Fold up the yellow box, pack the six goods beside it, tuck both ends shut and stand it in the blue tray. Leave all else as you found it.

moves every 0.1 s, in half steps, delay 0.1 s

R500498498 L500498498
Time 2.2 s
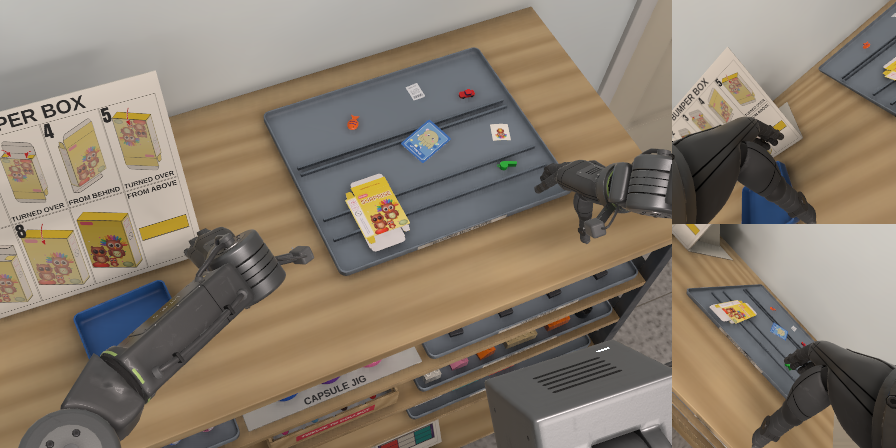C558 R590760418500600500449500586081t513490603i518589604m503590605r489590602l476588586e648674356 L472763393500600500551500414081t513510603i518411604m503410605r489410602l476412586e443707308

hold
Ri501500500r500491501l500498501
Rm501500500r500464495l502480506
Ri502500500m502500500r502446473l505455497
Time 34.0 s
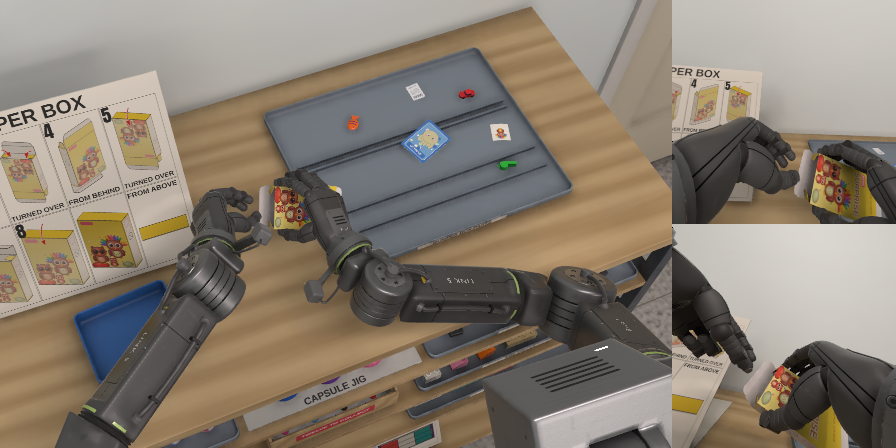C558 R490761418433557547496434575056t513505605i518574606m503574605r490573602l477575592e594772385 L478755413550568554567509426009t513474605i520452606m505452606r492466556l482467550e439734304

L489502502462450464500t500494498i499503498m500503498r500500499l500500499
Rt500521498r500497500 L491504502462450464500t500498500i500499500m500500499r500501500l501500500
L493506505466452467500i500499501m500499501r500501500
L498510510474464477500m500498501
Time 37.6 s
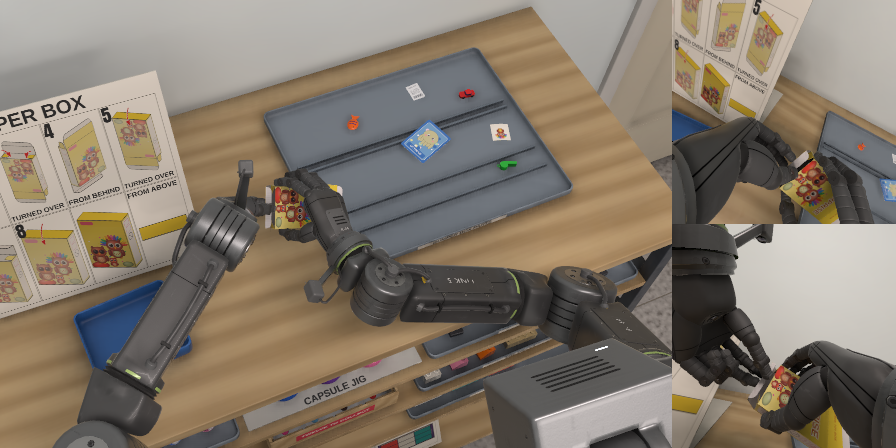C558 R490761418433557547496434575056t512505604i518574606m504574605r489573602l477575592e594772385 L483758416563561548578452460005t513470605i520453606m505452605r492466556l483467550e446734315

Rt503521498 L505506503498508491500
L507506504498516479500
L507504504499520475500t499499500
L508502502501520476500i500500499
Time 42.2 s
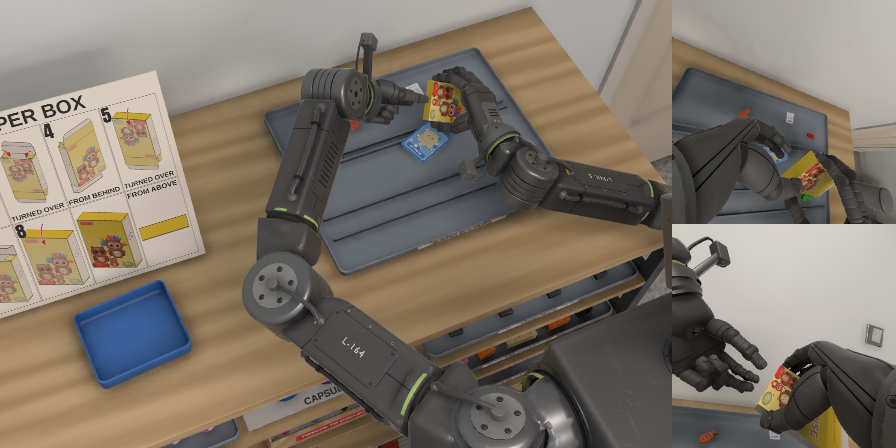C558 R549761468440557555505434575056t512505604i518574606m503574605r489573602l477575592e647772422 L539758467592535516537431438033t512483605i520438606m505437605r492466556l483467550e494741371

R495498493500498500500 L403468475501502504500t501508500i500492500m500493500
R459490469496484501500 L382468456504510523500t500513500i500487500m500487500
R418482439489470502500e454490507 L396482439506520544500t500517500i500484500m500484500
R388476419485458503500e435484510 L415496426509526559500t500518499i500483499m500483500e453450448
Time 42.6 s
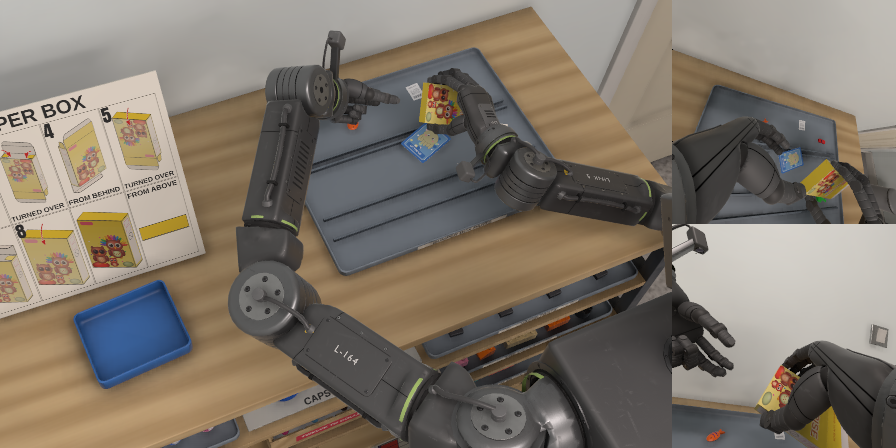C558 R545760465437558552502435576056t512505604i518574606m503574605r489573602l477575592e646772423 L524754462590541513540434436052t513493605i520428606m505428605r492466556l483467550e490739367

R381478409483454503500e427480510 L424506420510528565500t500515499i500486499m500485500e453448438
R381482403482452500500t502521498e425478506 L429510417509530569500e452444431
R386490398481452494500e424472505 L429512415509530569500i500496499e459456429
R393506391478452486500e424466503 L431512415509530569500e464468426
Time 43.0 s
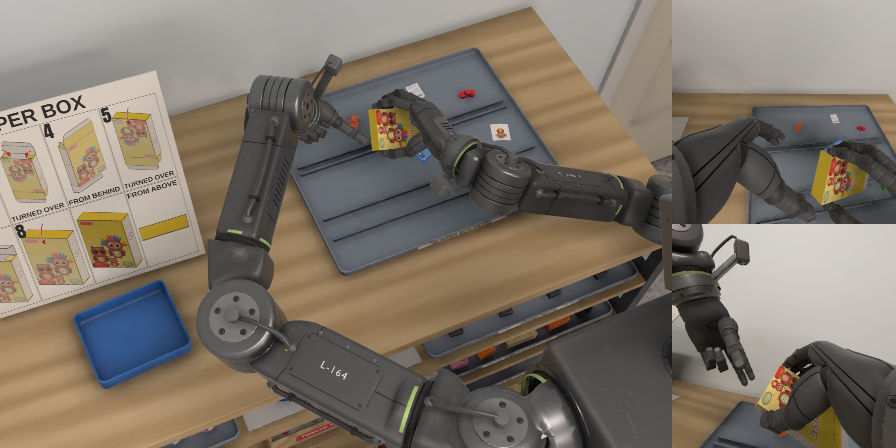C558 R524757449426562527482443580056t513505604i518574606m503574605r489573602l477575592e635769424 L510756448569572503550455426081t512509603i520411604m505411606r492466556l483467550e481731357

R404522387476454477500e426464502 L431514415509530567500t500501500e468480422
R425542397474462464500e430460502 L434516413509530567500
R448560414472470454500e438458502 L434516413509530567500
R480574449472484446500 L434516413509528569500
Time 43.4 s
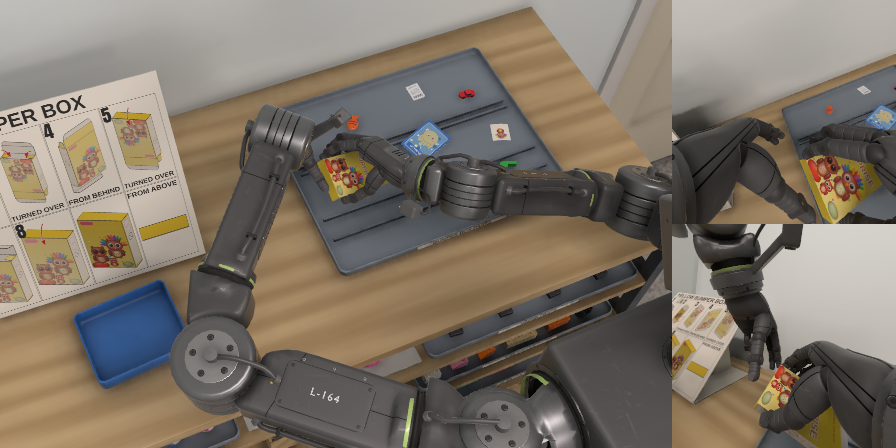C558 R509762430433574500454459579056t513505604i518574606m503574605r489573602l477575592e622764424 L496760433535594499549481415081t512511603i520411604m505410605r492466556l483467550e475726342

R509578484475498442500 L439514419508528565500
R540572526480516439500e478444518 L458510443505520546500
R559566554485528442500e490424531
R552564555492526458500e500428531
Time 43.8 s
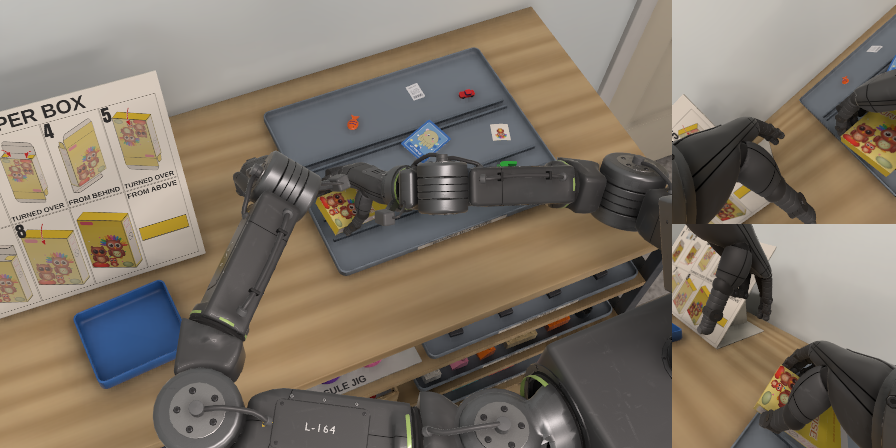C558 R511776427462592488445488583056t513505604i518574606m503573605r489573602l477575592e615757424 L486763421501600500540500408081t512511603i520411604m505410605r492466556l483467550e473726327

R535568540496516477500e503462517
R517562518t500521498e504496503
R507546504e501512496
R504526499
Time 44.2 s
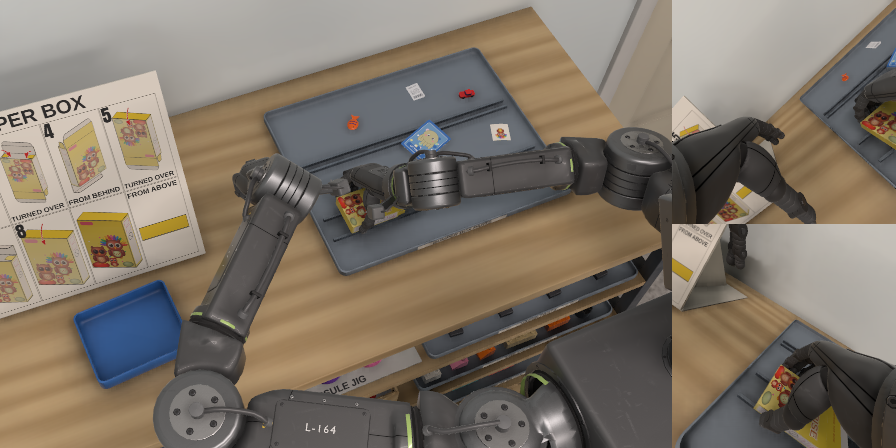C558 R517788434474596489453498588056t513505604i518574606m503574605r489573602l477575592e615749428 L485763421500600500539500408081t512511603i520411604m505410605r492466556l483467550e472726326

hold
L502498498
hold
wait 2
Lr500501504l500500501
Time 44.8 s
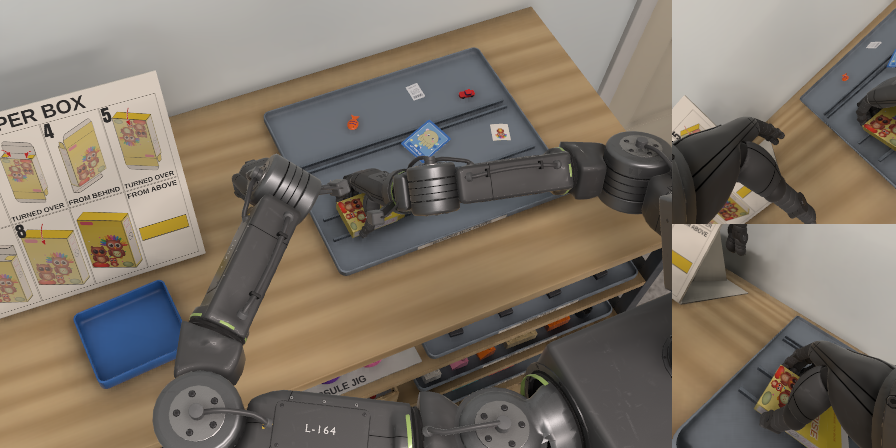C558 R517790434475596489453498588056t513505604i518574606m503574605r489573602l477575592e615750428 L485763420500600500539500408081t512511603i520411604m505410605r492466556l483467550e472726326

Li499500500m499500500r499499521l501502512
Li498500500m498500500r497478542l499493531
Lr497453542l495466539
Lr499450525l492448525
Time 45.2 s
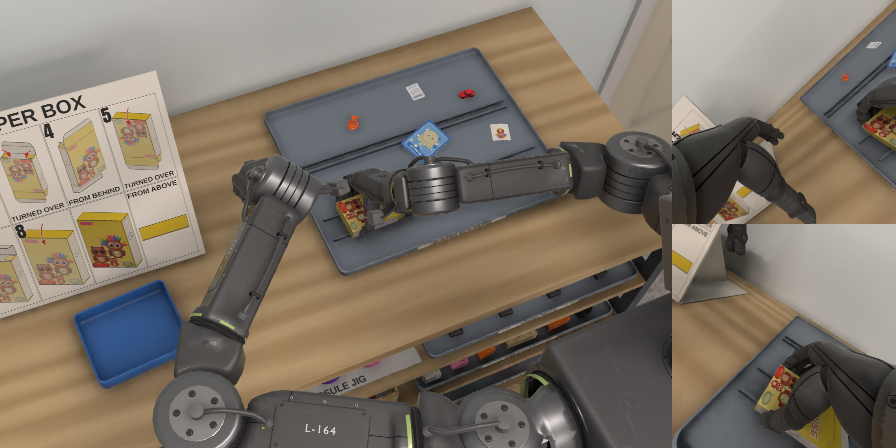C558 R517790434475596489453498588056t513505604i518574606m503574605r489573602l477575592e615750428 L485763420500600500539500408081t512511603i519410604m504410605r490458589l483467573e472726326

Lr500463505l495455506
hold
Lr500492498l500490496
Rt500511500i500494500m500497500r500498500 Ll500494497
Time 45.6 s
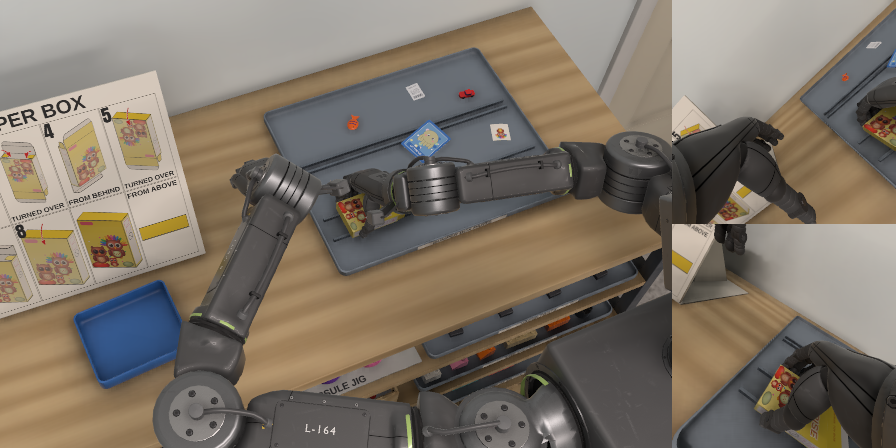C558 R517790434475596489453498588056t513505604i518574606m503574605r489573602l477575592e615750428 L485763420500600500539500408081t512511603i518411604m504410605r489412603l476417588e472726326

Rt499500500i500499500m500499500r500499500
Rt500499500i500501500m500501500r500501500l500501500
Rt500499500i500502500m500502500r500502500l500502499
Rt500499500i500503500m500503500r500503500l500503499
Rt500498500i500503500m500503500r500504500l500503499
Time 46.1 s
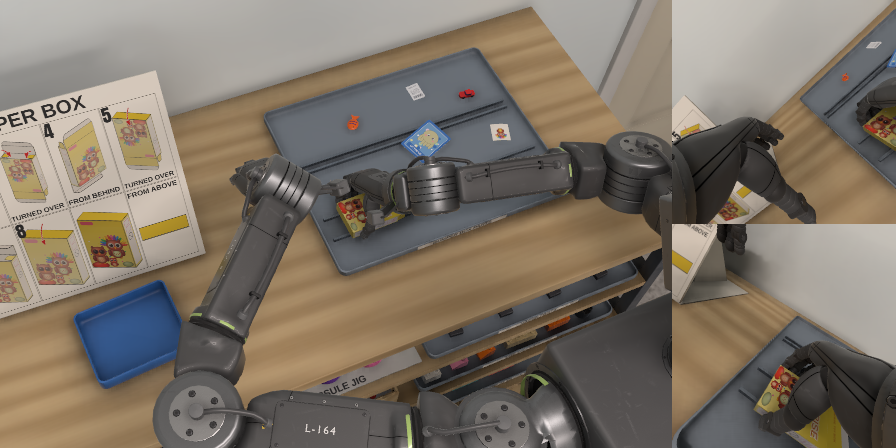C558 R517790434475596489453498588060t513503604i518575606m503575605r489574602l477575592e615750428 L485763420500600500539500408081t512511603i518411604m504410605r489410602l476412586e472726326

Rt500494500i500506500m500506500r500507500l500505498
Rr500506500l500504498
Ri500503500
Rt500499500
